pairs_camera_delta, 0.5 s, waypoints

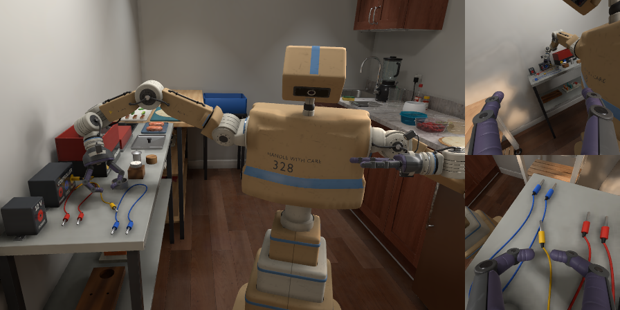R -402 116 1061, 34 93 -17, -86 24 -44, 22, tips 0 -20 130, 0 19 130. L 346 20 892, -99 -1 17, 17 -6 98, 126, tips 0 75 146, 0 -74 147. Base. Camera 525, 3 -94 -34

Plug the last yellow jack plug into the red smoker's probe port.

R: position x=+20 y=+49 z=-8 rotation rx=-0.1 ry=-4.3 rz=-2.6 grip=+1 thumb thumb_x=+0 thumb_y=+0 thumb_z=+0 index index_x=+0 index_y=+0 index_z=+0 | L: position x=+0 y=+0 z=+0 rotation rx=+0.0 ry=+0.0 rz=+0.1 | base forward=+0 left=+0 turn_left=+0.0
